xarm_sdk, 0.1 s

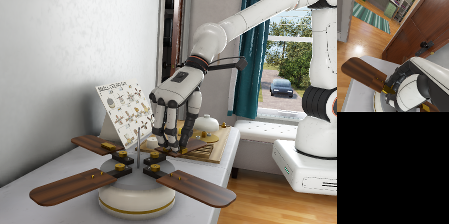R 536 319 184, -1 -3 -100, 63 78 -3, 17, tips 22 48 176, 34 87 178, 9 87 178, -14 59 83, -31 58 75. Base. Camera 497 1046 432, 9 -97 -23, -99 -10 5
arm.set_servo_cartesian([535.8, 319.3, 183.5, -178.2, 0.8, 141.2])
arm.set_gripper_position(108)
arm.move_thumb(21.9, 48.1, 175.8)
arm.move_index(33.7, 86.7, 177.9)
arm.move_middle(8.9, 86.8, 177.6)
arm.move_ring(-14.3, 59.3, 83.1)
arm.move_little(-30.9, 57.9, 75.3)
base.move(0.0, 0.0, 0.0)

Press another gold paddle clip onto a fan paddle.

arm.set_servo_cartesian([533.1, 362.6, 171.3, -179.0, 0.5, 143.7])
arm.set_gripper_position(15)
arm.move_thumb(21.9, 51.0, 175.0)
arm.move_index(33.5, 85.2, 177.6)
arm.move_middle(8.8, 85.4, 177.2)
arm.move_ring(-14.4, 59.4, 83.1)
arm.move_little(-29.7, 57.5, 74.8)
